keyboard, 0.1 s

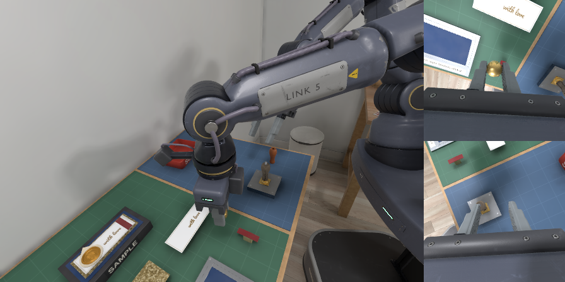R 104 304 460, -44 82 -37, -64 0 77, 47. L -17 338 247, 0 100 0, 25 0 97, 24. Base. Camera 456, -6 55 83, 99 11 0

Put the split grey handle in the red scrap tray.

R> a1 f10 s16 L> a6 s8 x12
